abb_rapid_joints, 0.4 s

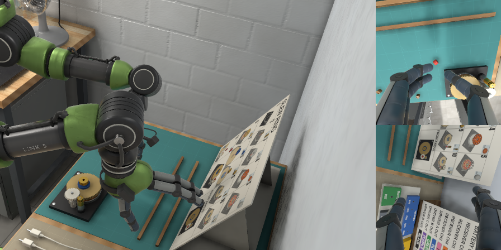R joints -17 19 88 0 -109 0, 639 -48 227, 59 19 -78, 75 23 62, 126, tips 0 -75 146, 12 74 147, -12 74 147. L joints 4 6 83 38 -103 72, 481 185 84, 1 -1 -100, -30 -95 0, 22, tips 0 20 145, 12 -19 147, -12 -19 147. Torso joints 831. Camera 736 -551 854, -11 77 -62, 97 23 11
T_ROB_R: MoveAbsJ [-17.1,19.5,87.9,0.2,-108.7,-0.5], vmax, fine, tool0;
T_ROB_R: g_MoveTo 126.1;
T_ROB_R: Set_thumb [0.0,-74.9,145.6];
T_ROB_R: Set_index [11.5,73.7,146.7];
T_ROB_R: Set_middle [-11.5,73.7,146.7];
T_ROB_L: MoveAbsJ [4.5,6.1,82.8,38.1,-102.6,72.0], vmax, fine, tool0;
T_ROB_L: g_MoveTo 21.9;
T_ROB_L: Set_thumb [0.0,20.2,145.2];
T_ROB_L: Set_index [11.5,-18.6,146.8];
T_ROB_L: Set_middle [-11.5,-18.8,146.6];
Set_torso [831.2];

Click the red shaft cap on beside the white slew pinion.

T_ROB_R: Set_index [11.5,73.6,146.8];
T_ROB_R: Set_middle [-11.5,73.6,146.7];
T_ROB_L: MoveAbsJ [2.9,10.9,73.2,31.4,-109.9,53.2], vmax, fine, tool0;
T_ROB_L: g_MoveTo 22.0;
T_ROB_L: Set_thumb [0.0,19.6,145.8];
T_ROB_L: Set_middle [-11.5,-18.9,147.3];
